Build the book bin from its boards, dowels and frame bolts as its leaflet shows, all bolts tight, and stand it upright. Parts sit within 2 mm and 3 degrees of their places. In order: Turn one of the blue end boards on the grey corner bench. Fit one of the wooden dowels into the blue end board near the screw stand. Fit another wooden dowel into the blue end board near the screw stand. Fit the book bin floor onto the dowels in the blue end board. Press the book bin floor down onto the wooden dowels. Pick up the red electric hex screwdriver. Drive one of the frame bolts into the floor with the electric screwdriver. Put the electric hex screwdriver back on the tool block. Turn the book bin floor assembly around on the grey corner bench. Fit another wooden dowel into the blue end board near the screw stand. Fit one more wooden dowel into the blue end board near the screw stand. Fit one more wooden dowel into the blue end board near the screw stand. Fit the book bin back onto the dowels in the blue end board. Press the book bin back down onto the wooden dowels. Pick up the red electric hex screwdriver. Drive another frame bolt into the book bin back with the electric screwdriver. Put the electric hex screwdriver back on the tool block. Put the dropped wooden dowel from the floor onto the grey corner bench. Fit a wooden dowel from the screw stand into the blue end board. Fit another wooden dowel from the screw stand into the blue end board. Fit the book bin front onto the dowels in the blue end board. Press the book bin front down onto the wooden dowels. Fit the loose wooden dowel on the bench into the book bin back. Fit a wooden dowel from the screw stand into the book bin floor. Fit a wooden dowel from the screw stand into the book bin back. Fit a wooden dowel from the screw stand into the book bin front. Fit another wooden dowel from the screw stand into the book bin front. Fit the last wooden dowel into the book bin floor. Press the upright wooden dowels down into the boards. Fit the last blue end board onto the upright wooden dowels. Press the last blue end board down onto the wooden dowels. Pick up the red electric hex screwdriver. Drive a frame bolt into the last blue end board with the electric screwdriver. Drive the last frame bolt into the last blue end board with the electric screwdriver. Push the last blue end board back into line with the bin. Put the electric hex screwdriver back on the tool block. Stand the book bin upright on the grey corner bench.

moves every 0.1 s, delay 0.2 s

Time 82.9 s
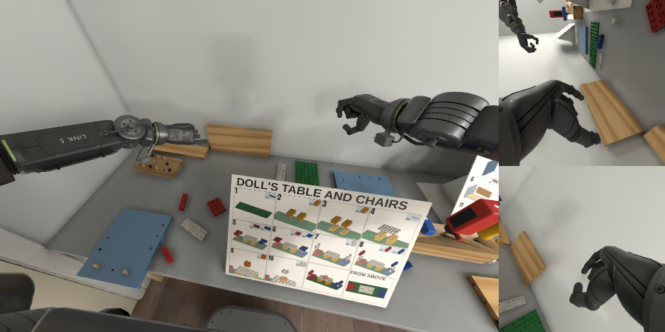C547 R561568352481587546466450580011t515523590i514556592m505537562r492534556l482533550e625538255 L454598373513561578401505513041t513499604i518422606m505471566r492473557l483471551e386549284

Lm499464507l493448515
Lm500482499l497465499
Lm500491499r500491498l500484494
L501499500500500499500t500498501i499506501m500502499r500500499l501509502
L506501504500496494500t500492501i499511501m500510500r500507499l500511503
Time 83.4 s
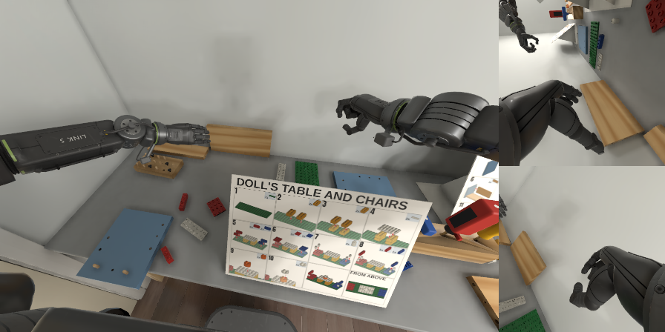C547 R561568352481587546466450580011t515523590i514556592m505537562r492534556l482533550e625538255 L454598373513561578401505513081t513510603i518411604m503414606r490413603l476420590e386549284

L513502508499492488500t500489501i500514501m500512500r500511500l499512502
L517503511499490483500t500489501i500512500m500512500r500512500l499509500
R500499499 L519503512499489481500i500511500m500512500r500512500
L519503512499488481500t500496499i500511500m500512500r500512500l500508499
L519503511500487481500t500496498i500512500m500512500r500512500l500510499
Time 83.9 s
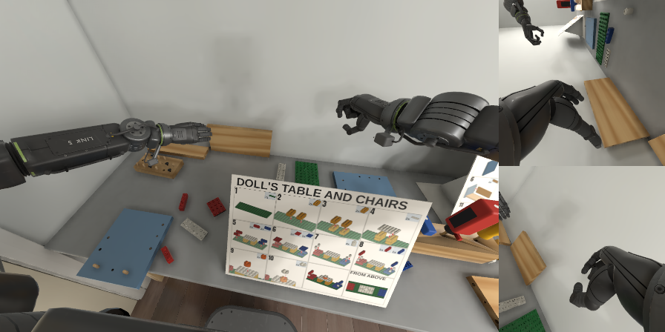C547 R561568352481587546466450580011t515523590i514556592m505537562r492534556l482533550e625538255 L457599376515561578402516506064t513501605i518425605m503423605r490421602l477433593e387553286

L519503511500488481500t500493499i500512500m500512500r500512500l500511500
R499499499 L519504512500488480500t500489500i500513500m500512500r500512500l500505500
L519504512499488480500t500488500i500512500m500512500r500512500l500505500
L518504512499487480500t500488500i500506500m500506500r500511500
L518503512499487481500t500488500i500505500m500506500r500506500
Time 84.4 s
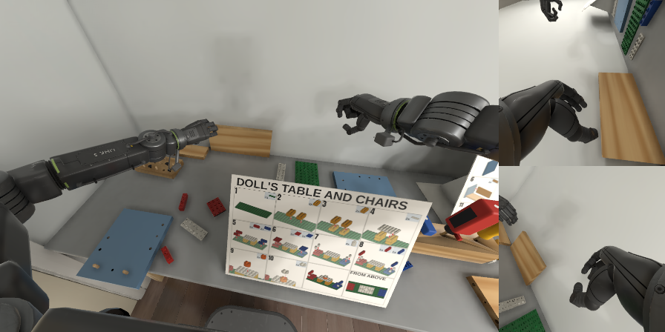C547 R561567352481587546466450580011t515523590i514556592m505537562r492534556l482533550e625538255 L466600382518557580411544489036t513491604i517443606m503442605r490440602l477446592e391568289

L519503512500487481500t500488500r500504500
L519503512500488481500t500496499i500504499m500503499
R500499499 L519504512500488480500t501484495i500509497m500505498
R500499499501500500500 L519504512500487481500t500496500i500499500m500500499
L519504512500487481500t500492498i500503499m500502499
